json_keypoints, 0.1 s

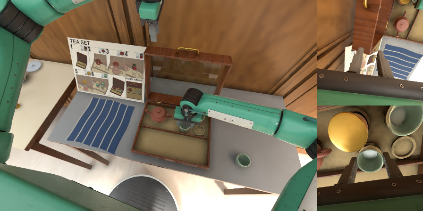R 505 -121 854, -1 0 -100, 11 -99 0, 53. L 637 63 1208, 15 2 -99, -98 -11 -15, 28. Base. Camera 193 -109 1507, 49 19 -85, 32 -95 -2
{"right": {"points": [506.3, -120.4, 973.7, 501.4, -84.7, 853.5, 509.1, -157.2, 853.8]}, "left": {"points": [619.2, 59.8, 1326.2, 613.4, 59.9, 1204.0, 660.5, 65.3, 1211.2]}, "base": [0.0, 0.0, 0.000]}

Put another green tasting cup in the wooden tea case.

{"right": {"points": [506.5, -119.8, 970.8, 500.9, -76.7, 850.6, 510.3, -164.1, 851.0]}, "left": {"points": [619.0, 59.5, 1326.3, 613.1, 59.7, 1204.1, 660.3, 65.1, 1211.2]}, "base": [0.1, 0.1, 0.000]}
